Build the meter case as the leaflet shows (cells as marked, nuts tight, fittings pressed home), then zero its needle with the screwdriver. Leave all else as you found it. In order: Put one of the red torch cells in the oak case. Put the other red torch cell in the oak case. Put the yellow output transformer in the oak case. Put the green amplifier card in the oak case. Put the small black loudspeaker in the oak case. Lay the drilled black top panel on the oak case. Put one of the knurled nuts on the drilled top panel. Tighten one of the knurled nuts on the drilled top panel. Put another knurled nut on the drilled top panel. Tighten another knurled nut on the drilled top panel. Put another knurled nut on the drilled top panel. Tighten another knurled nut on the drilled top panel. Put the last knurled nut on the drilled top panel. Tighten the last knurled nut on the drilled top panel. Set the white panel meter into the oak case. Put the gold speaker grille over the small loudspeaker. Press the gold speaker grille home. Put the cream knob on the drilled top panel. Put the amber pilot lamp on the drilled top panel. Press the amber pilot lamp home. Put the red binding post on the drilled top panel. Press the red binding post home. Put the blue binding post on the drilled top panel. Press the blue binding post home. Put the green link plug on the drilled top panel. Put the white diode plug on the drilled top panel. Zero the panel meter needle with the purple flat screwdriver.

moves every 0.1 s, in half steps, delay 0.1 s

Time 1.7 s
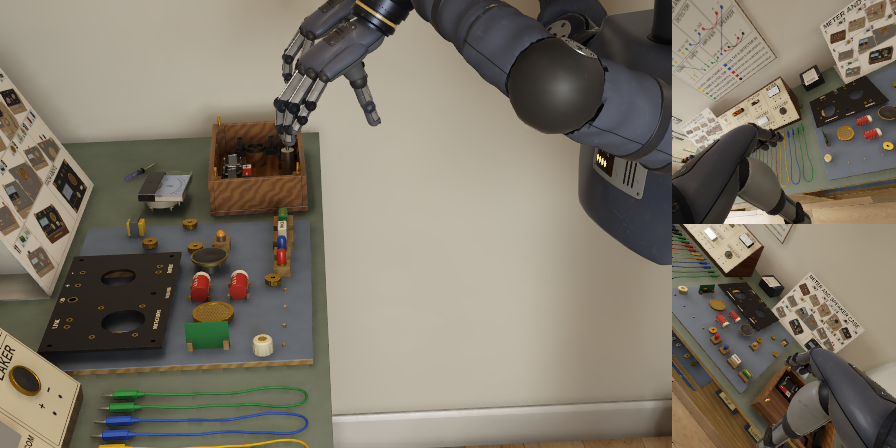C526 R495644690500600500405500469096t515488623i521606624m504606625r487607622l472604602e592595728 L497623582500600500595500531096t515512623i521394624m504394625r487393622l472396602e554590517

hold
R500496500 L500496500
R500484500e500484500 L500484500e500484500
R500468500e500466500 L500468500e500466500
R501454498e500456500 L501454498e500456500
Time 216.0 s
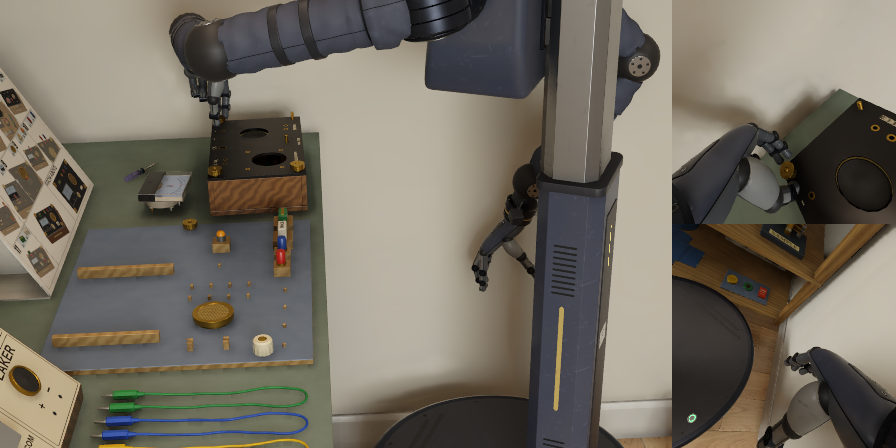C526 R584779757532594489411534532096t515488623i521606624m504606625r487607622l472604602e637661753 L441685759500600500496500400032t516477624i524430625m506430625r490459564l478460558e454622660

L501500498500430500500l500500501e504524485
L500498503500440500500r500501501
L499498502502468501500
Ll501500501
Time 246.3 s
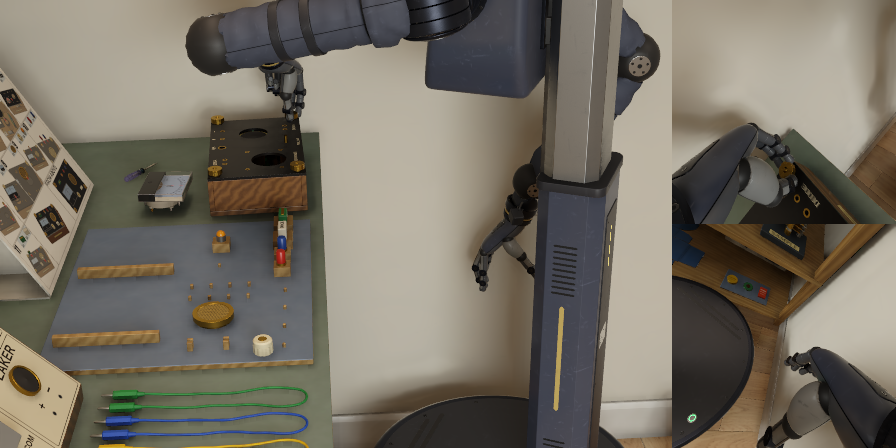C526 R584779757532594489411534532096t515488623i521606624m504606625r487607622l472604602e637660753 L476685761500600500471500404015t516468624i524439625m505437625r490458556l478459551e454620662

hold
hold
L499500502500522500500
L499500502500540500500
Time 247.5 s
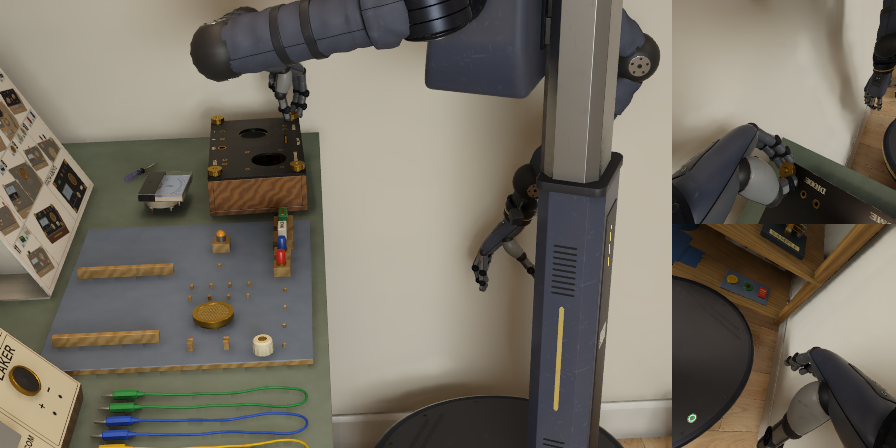C526 R584779757532594489411534532096t515488623i521606624m504606625r487607622l472604602e637660753 L476684761501600500444500417014t516468624i524440625m505438625r490457556l478458551e456623665

hold
hold
L502498501
L502498501500504500500t497470487
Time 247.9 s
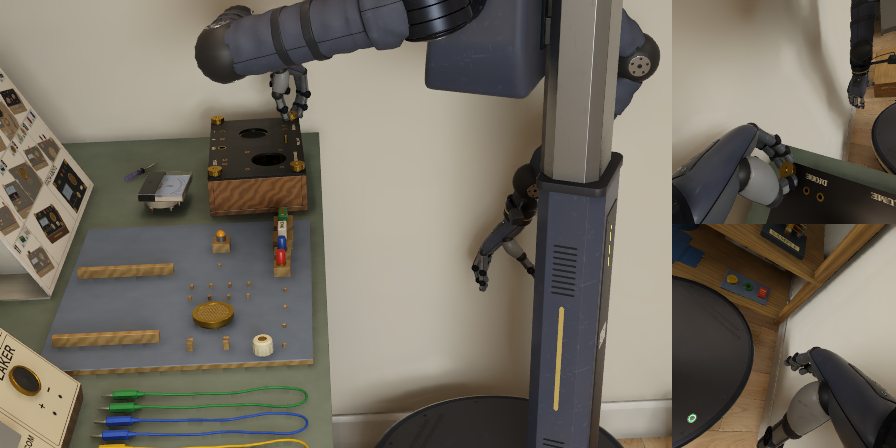C526 R584779757532594489411534532096t515488623i521606624m504606625r487607622l472604602e637660753 L476684761501600500434501425014t516468624i524440625m505438625r490457556l478458551e457625667

L500500503499522502500
L500498503499538502500
L502498501500530500500e508500526
hold
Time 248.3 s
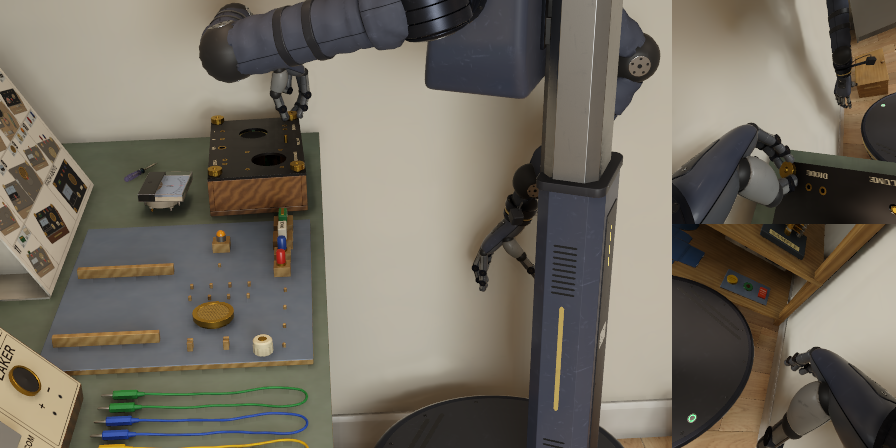C526 R584779757532594489411534532096t515488623i521606624m504606625r487607622l472604602e637660753 L476684761500600500422500437014t517468624i524440625m505438625r490457556l478458551e458625671

Lt495470487
hold
L502500501500504500500
L500500503500518500500
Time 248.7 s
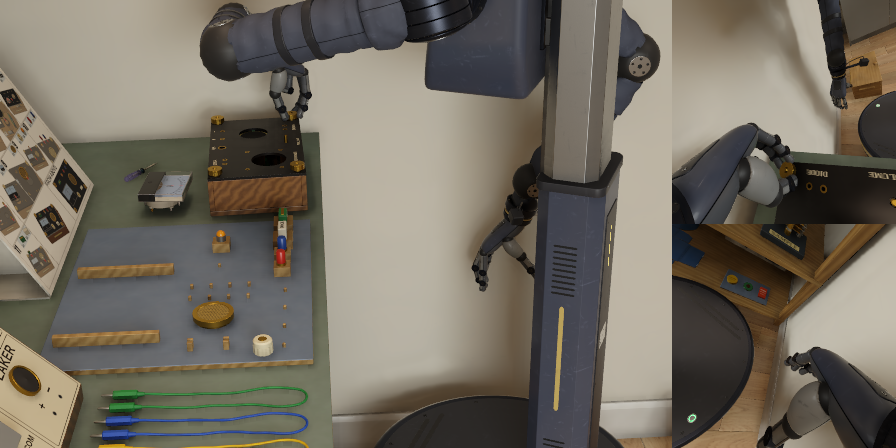C526 R584779757532594489411534532096t515488623i521606624m504606625r487607622l472604602e637661753 L476684761500600500421500439014t517468624i524440625m505438625r490457556l478458551e458625672

L499498502500530500500
L502498501500522500500
L500500503500510500500
Lt493470487
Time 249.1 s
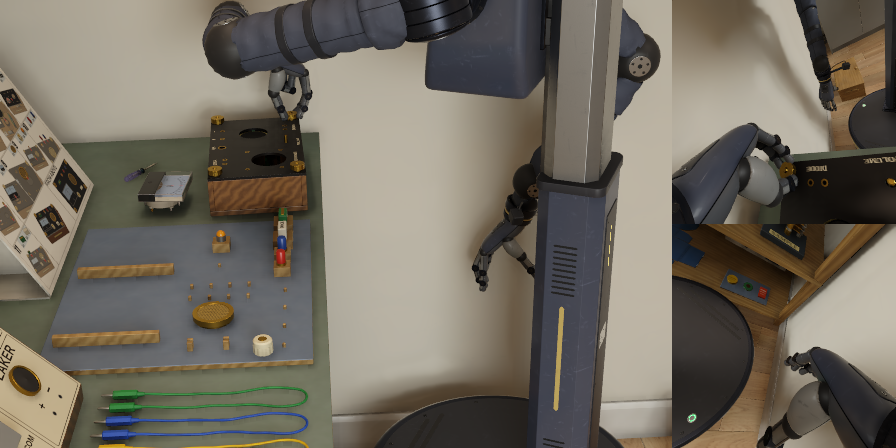C526 R584779757532594489411534532096t515488623i521606624m504606625r487607622l472604602e637661753 L476685761500600500413501451014t517468624i524440625m505438625r490457556l478458551e460626675

hold
Lt497477491i498511496m500510495
Lt498492498i499504499m500504499
Lt500501500i500499500m500499500
Lt499502500i500498500m500498500
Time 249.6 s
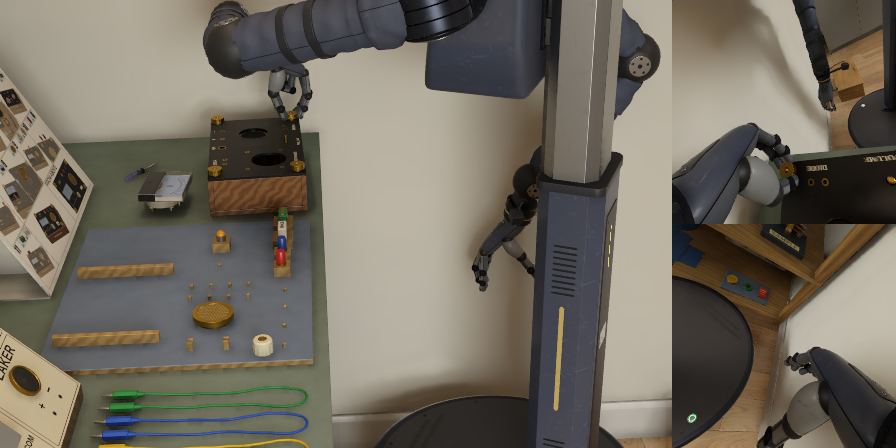C526 R584779757532594489411534532096t515488623i521606624m504606625r487607622l472604602e637661753 L476684762500600500413501451016t519470624i524439625m505438625r490457556l478458551e460626676

L500500500t498503500i500497500m500496500
Lt498503500i500496500m500495500
Lt498506500i500493500m501494500r500502503l501502503
Lt498505500r500502506l500501503
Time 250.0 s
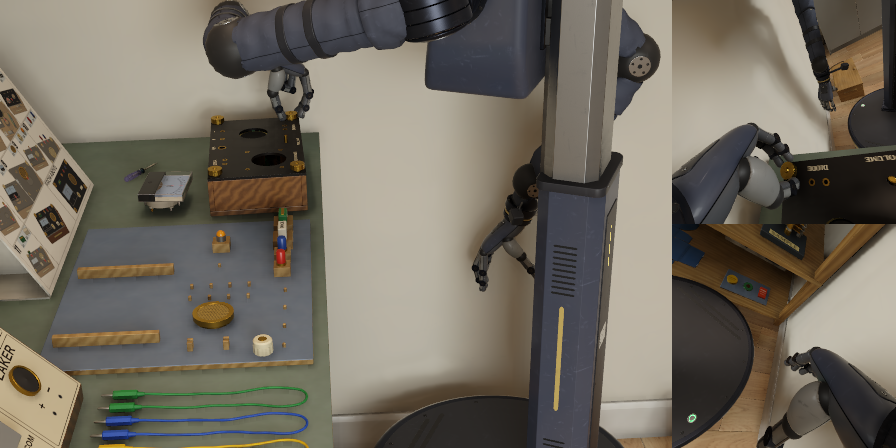C526 R584779757532594489411534532096t515488623i521606624m504606625r487607622l472604602e637661753 L476684762500600500412501452024t517473624i524435625m505433625r490457556l478458551e460626676

Lt498503500r500501505l500501504
Lr500500503l500501502
L500500500500492500500r500500502l501502504
L500500500499458502500r500500502l501501504e484492465
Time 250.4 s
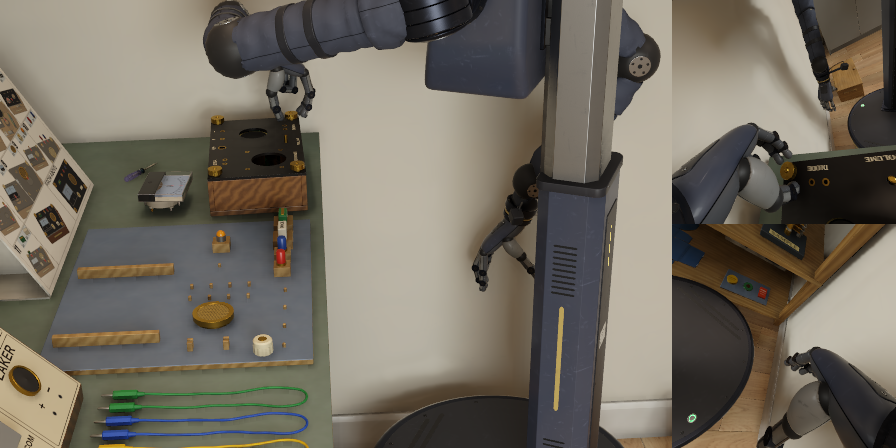C526 R584779757532594489411534532096t515488623i521606624m504606625r487607622l472604602e637661753 L476684762500600500413500451032t515477624i524430625m506430625r490459562l478460555e460626676

L500500497499424502500r500500502
L501498496500416500500r500500502l500500502
L502498497501424498500r500500502e480472457
L503500500503428500500
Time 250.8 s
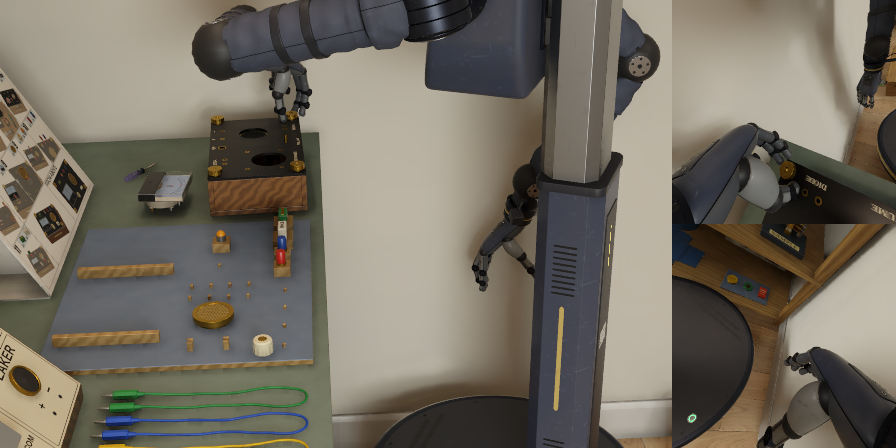C526 R584779757532594489411534532096t515488623i521606624m504606625r487607622l472604602e637661753 L476684761500600499448499415032t515477624i524430625m506430625r490459564l478461559e456623666

L503500502501430498500r500501501e497510475
L504500501500430500500r500501501e511560476
L500502500500422500500e527592485
L497500500500410500500e534590501
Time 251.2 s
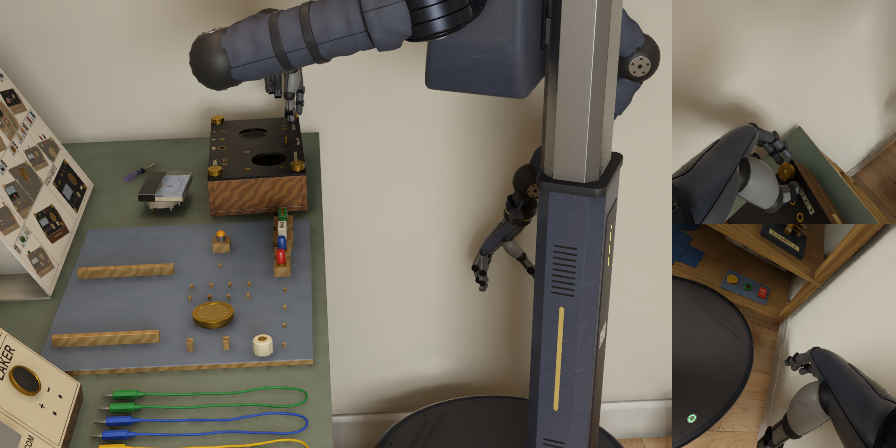C526 R584779757532594489411534532096t515488623i521606624m504606625r487607622l472604602e637661753 L477685761500600500505500400032t515477624i524430625m506430625r490460566l478461559e457630660

L499498502500420500500
L500498503500456503500
hold
hold
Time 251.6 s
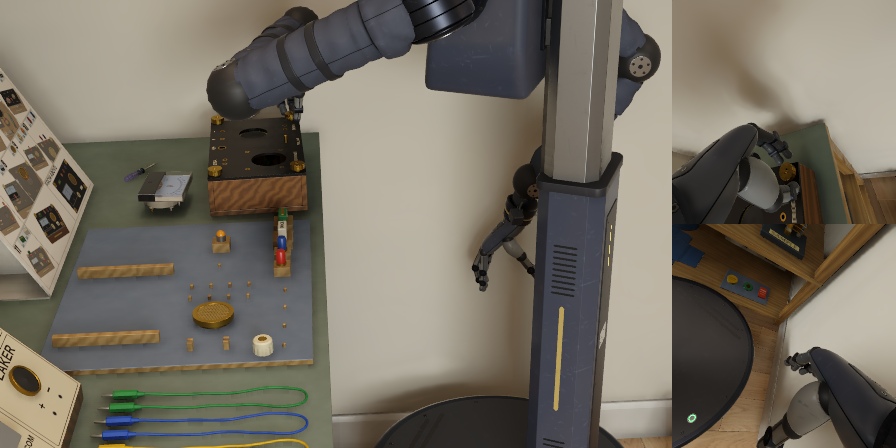C526 R584779757532594489411533532096t515488623i521606624m504606625r487607622l472604602e637661753 L477684762500600501540501409032t515477624i524430625m506430625r490460566l478461559e461638662

hold
hold
Lt500497500i499504500m500503500
Lt500488500i499512500m500511500
